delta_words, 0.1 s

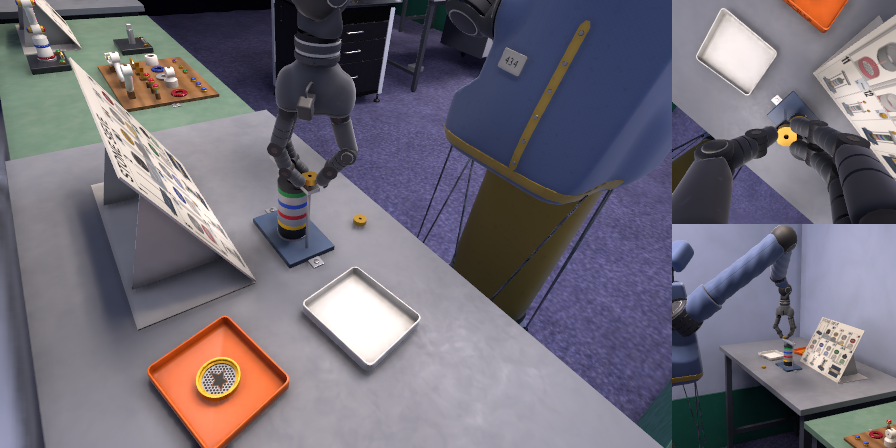R -10 347 529, 0 100 0, -98 0 20, 14, tips 0 -19 176, 15 17 177, -15 18 178. Base. Camera 1347, 5 65 76, 100 -8 0

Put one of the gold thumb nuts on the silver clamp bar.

R down 1 near 1 cw 24 close 14t500516494i500488496m500486495 B500500500
